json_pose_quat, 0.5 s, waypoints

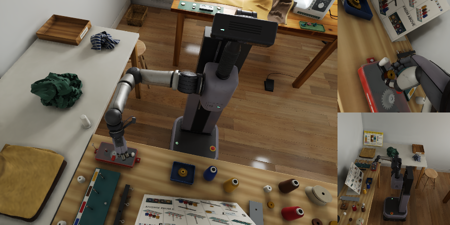R 433 -407 832, -1 0 -100, 92 40 0, 16, tips 12 26 104, 20 55 104, 5 55 104, -8 34 52. Base. Camera 761 -202 1728, -55 -3 -83, -14 99 6
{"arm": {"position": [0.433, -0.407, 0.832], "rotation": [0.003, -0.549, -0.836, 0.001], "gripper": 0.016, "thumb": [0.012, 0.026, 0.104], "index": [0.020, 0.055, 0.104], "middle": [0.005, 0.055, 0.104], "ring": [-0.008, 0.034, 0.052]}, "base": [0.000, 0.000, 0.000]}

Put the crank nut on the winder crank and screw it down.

{"arm": {"position": [0.434, -0.405, 0.833], "rotation": [0.002, -0.923, -0.384, 0.000], "gripper": 0.001, "thumb": [0.014, 0.043, 0.098], "index": [0.018, 0.046, 0.102], "middle": [0.005, 0.046, 0.101], "ring": [-0.008, 0.034, 0.050]}}
